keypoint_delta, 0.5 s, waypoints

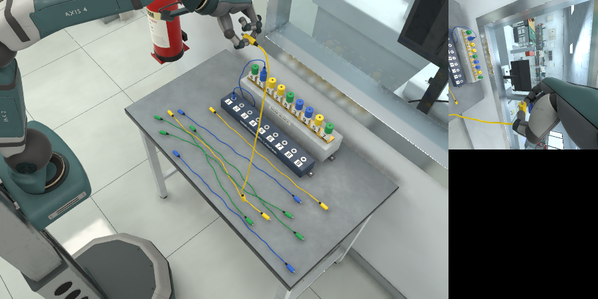R 56 591 683, 49 78 -38, 62 -1 79, 3, tips 18 34 106, 18 59 108, 7 45 63. Base. Camera 2125, -1 82 57, 100 1 0

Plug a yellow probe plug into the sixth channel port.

R499499500502500503496500496t500504498i500496498m500500501 B600500502
